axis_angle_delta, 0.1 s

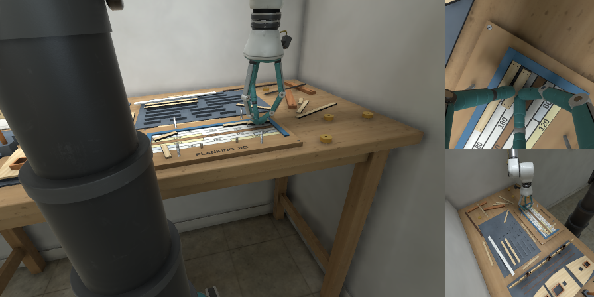R 243 -321 850, 7 2 -100, -99 10 -7, 2, tips 0 -14 198, 4 2 199, -4 2 199. Base. Camera -240 -78 1070, 84 -25 -49, -32 -95 -6

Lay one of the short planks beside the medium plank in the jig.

position: 0.1 -0.3 -0.3; rotation: -0.99 -0.15 0.01 1.5; gripper: 0.7; thumb: 0.0 1.0 -0.3; index: -1.6 -0.9 -0.7; middle: 1.5 -0.9 -0.7
base: 0.0 0.0 0.0
